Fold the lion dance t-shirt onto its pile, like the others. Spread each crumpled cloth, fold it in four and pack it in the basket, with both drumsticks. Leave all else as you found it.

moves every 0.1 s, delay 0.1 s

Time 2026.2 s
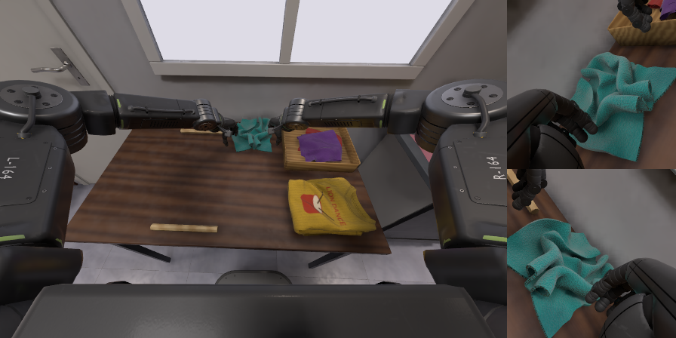C554 R520618371499600502469497595050t512508605i518570605m504570605r489571603l476573592e583546303 L478620371502600503455503411050t513492604i518430605m504429605r489429602l477427592e414546304 E500554

R489534518 L518530518501497500500
R491534516 L516529516
R493531513 L513527513501498500500
R495527510 L510523510501498500500
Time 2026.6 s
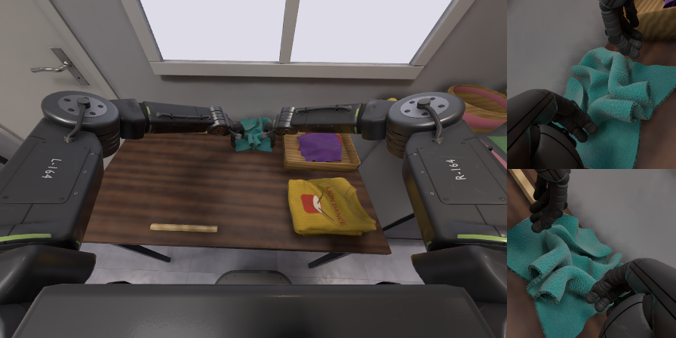C554 R516630377499600502469497595050t512508605i518570605m504570605r489571603l476573592e574553307 L484630377502600503457503410050t513492604i518430605m504429605r489429602l477427592e424552308 E500554

R497518506 L506516507
hold
hold
R500501499
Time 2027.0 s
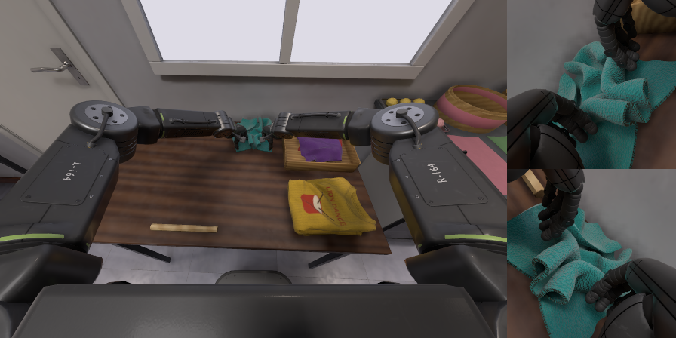C554 R515636380499600503469497595050t512508605i518570605m504570605r489571603l476573592e570558308 L486636380502600503459503409050t513492604i518430605m504429605r489429602l477427592e429557309 E500554

hold
hold
R500503499501500500500 L500503499501500500500
R500506500 L500507499502500500500
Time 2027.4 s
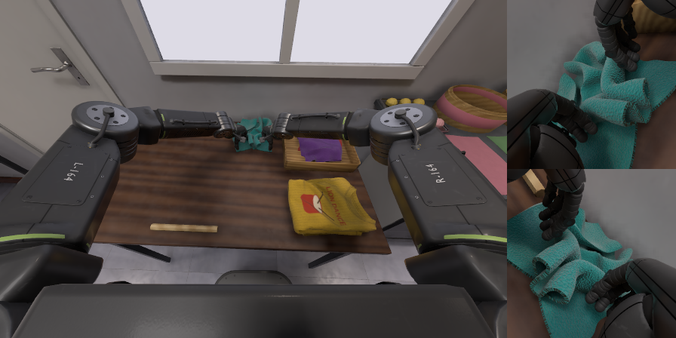C554 R515636380499600503469497595050t512508605i518570605m504570605r489571603l476573592e570559308 L486636380502600503459504409050t513492604i518430605m504429605r489429602l477427592e429558309 E500554

R500510501502500500500 L500511499503500499500
R500513501503500501500 L500514500503500499500
R500513501 L500514500503500499500
R500512500 L501513500503500499500
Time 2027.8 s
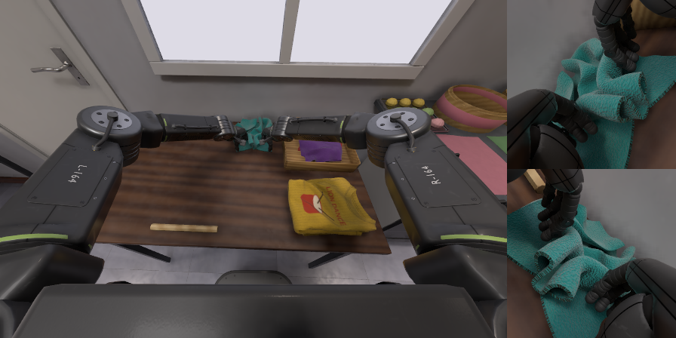C554 R515639381498600505469495595050t512508605i518570605m504570605r489571603l476573592e569561308 L486639381502600506459506409050t513492604i518430605m504429605r489429602l477427592e430560309 E500554

R500508500502501500500 L500509500
hold
R500501499501500500500
hold
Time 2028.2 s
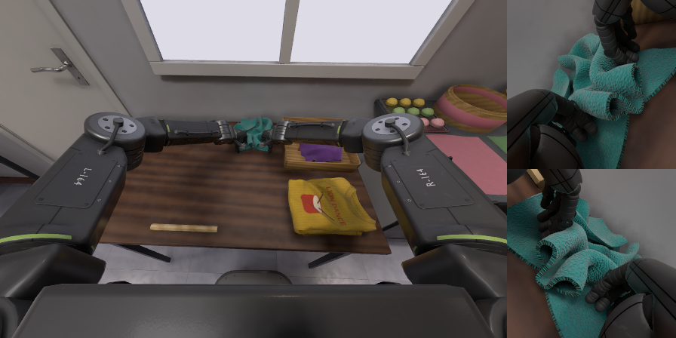C554 R515642381498600507470493595050t512508605i518570605m504570605r489571603l476573592e568564307 L486642381503600508459508409050t513492604i518430605m504429605r489429602l477427592e430563308 E500554

R500499499
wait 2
R500500499 L500500498
R500501499 L501501498
R500502499 L501503499
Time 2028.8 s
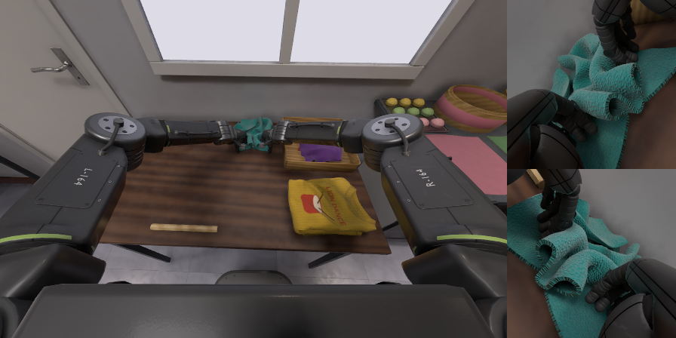C554 R515642381498600507469493595050t512508605i518570605m504570605r489571603l476573592e568564307 L486642381503600508459508409050t513492604i518430605m504429605r489429602l477427592e430563308 E500554

R500503498 L501503499
R500503498 L500504499
R500503499
R500503499
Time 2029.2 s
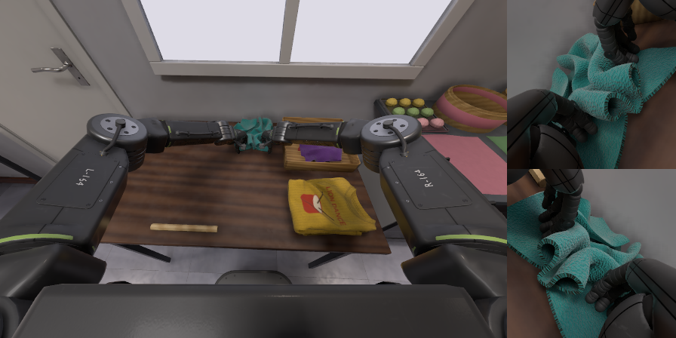C554 R515643381498600507469493595050t512508605i518570605m504570605r489571603l476573592e568565308 L487643381503600508459508409050t512492604i518430605m504429605r489429602l477427592e431564309 E500554

hold
hold
R500503499
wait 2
Rt500504500i500496500m500496500r500496500l500496500 Lt500495500i500505500m500504500r500504500l500505500
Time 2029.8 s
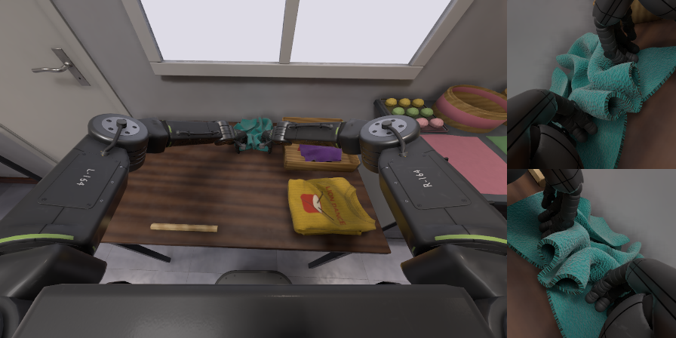C554 R515643382498600507470493595050t512508604i518571605m504570605r489571603l476573592e568565308 L487643382503600507459508409050t512492604i518430605m504429605r489429602l477427592e431564309 E500554

Rt500510500i500490500m500490500r500490500l500490500 L500503499t500489500i500511500m500510500r500510500l500511500
R500503499500500500500t500512500i500488500m500488500r500488500l500489500 L500503499500500500500t500487500i500512500m500512500r500512500l500512500
R500503500i500488500m500488500r500488500l500489500 L500503500i500511500m500512500r500512500l499511500
Rt500511500i500494500m500495500r500494499l500496500 Lt501489500i500505500m500504500r500506500l500505500
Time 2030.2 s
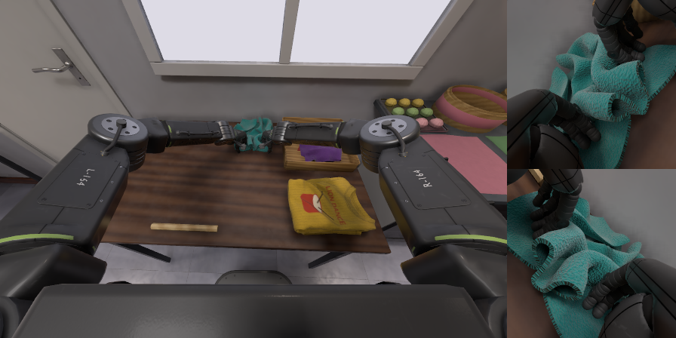C554 R515643382498600507469493595034t512514605i518561606m504561605r489561603l476562592e568565308 L487643382503600507459508409033t512486605i518440605m504439605r489439603l477438592e431564310 E500554

Rt501506500i500498500m500499500r500495500l500495500 Lt501496500i500504500m500504500r500504500l500503500
Rt501514497i500492498m500496499r500494500l500494500 Lt500496500
Rt503525492i499485496m500491498r500493500l500492500 Lt500494500
Rt503528490i499484495m500490497 Lt501495499i500502500r500503500l500504500
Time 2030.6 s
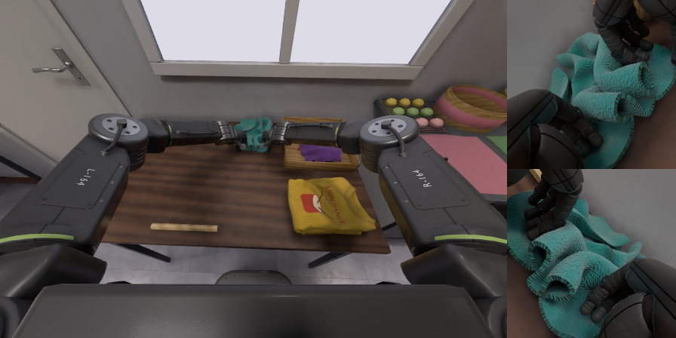C554 R515643382498600507469493595019t513524604i518553605m504556605r489553603l476555592e567565308 L487643382503600507459508409025t512482605i518445605m504444605r489445603l477442592e431564309 E500554

Rt502517494m500492498r500496500l501496500 Lt502483496i499508498m500504499r500506500l500506500
Rt500506498i500494498r500496500l501496500 Lt503474491i499513496m500507498l500506500
R500502499t500501500i500496499m500496500 Lt502480494i499510497
R500503498t499498501i500498500m500497500r500497500l500497500 Lt500492498i500505499m500503500r500503499l500503500
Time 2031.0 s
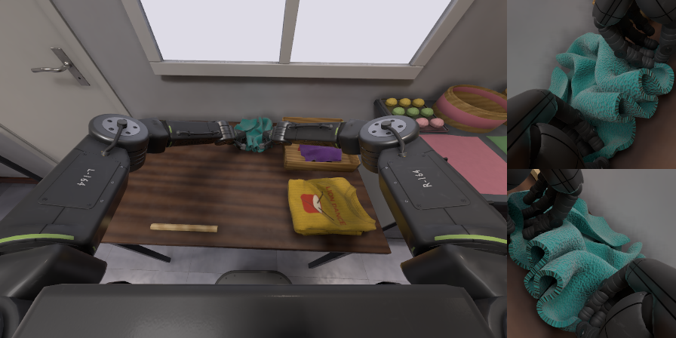C554 R514643382498600507470493595001t514535601i517547603m503550604r489547602l477549592e567565308 L487643382503600507459508409006t514468602i517451604m504448604r489450603l477448592e431564309 E500554

R500503498t499496502r500497500l500497500 L500502498t500497499i500503499m500501500
Rt499495502i500499501m500498500 L500503498t499499500i500503500m500502500r500503500l500503500
R500503498t499495502i500500501 Lt499501501i500502500
Rt499495502r500499500 L500504498t499502501i500501500m500501500
Rm500498500r500498500l500499500 Lr500502500l500501500
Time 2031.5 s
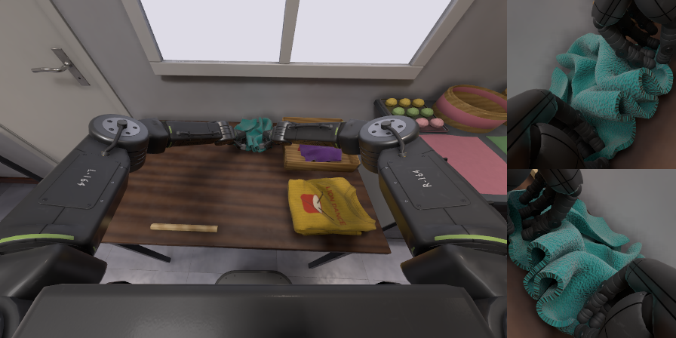C554 R514643382498600507470493595003t514533602i517546604m503549605r489544602l477545592e568565308 L487643382503600508459508409007t514469603i517451605m503449604r489453602l477451592e431564309 E500554

Rt499495501 Lt499501500l500501500
Rl500499500 Lt499502501m500500501
Li500500501
R500503498
Rt499495502 Ll500501500
